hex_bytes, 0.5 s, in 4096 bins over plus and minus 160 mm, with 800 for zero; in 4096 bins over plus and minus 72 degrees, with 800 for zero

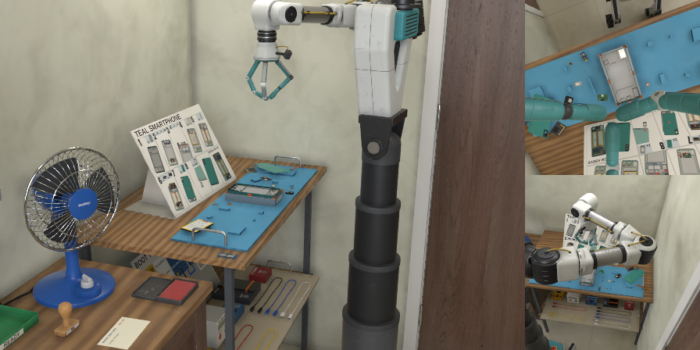R 16 486 2122, 0 100 -1, -93 0 -37, 10, tips 0 -13 167, 9 5 166, -9 5 166. Base. Camera 809, 0 32 95, 100 -1 0

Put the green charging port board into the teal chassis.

61089AD798067FDB35ED780080180981980B80D7E780B80D800800800
